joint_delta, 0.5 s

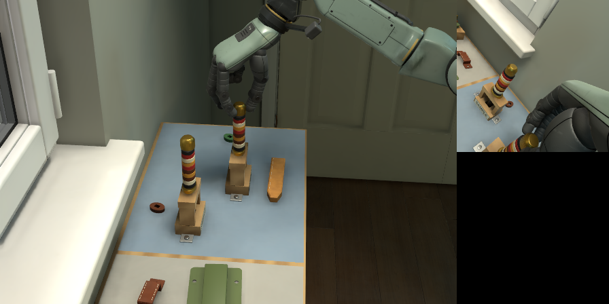R joints -4 -2 118 20 -85 -30, 510 118 186, -1 0 -100, 78 62 -1, 18, tips 19 37 149, 31 74 150, 8 75 150, -13 48 80. Torso joints 772. Camera 33 1152 813, 37 -76 -54, -90 -43 0

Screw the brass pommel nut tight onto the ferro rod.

R450474526380546690482t505538484i496480493m499482491r500500493
